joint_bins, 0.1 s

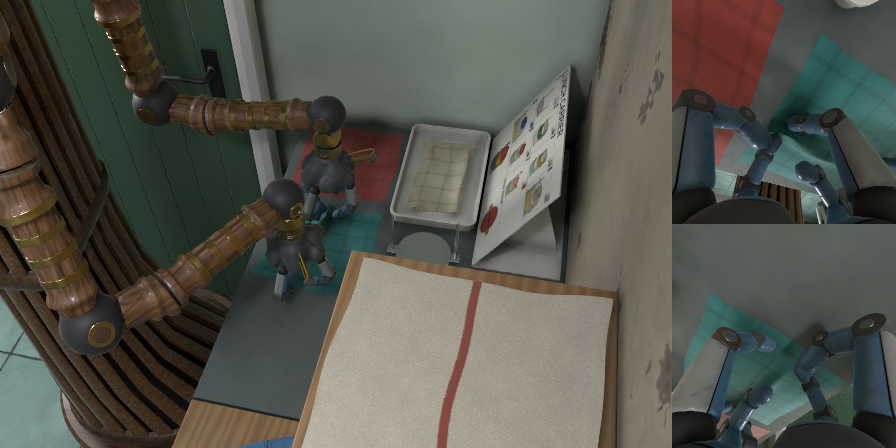R joints 66 24 -111 106 25 -91 -110, 474 -42 828, 2 11 -99, -94 34 2, 45, tips 0 -29 175, 34 0 132, 0 36 178, -34 0 132. L joints -32 -2 23 103 6 -103 167, 505 157 826, -5 -8 -100, 92 -39 -1, 19, tips 0 21 176, 34 0 132, 0 -18 176, -34 0 132. Torso joints 541. Base. Camera 760 -1027 2155, -13 65 -75, 99 13 -6

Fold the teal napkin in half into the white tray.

128 128 128 128 128 128 128 55 128 133 127 128 128 128 128 124 127 128 128 128 128 128 128 128 128 128 128 35 128 129 128 128 128 128 128 128 128 128 128 128 128 128 128 128
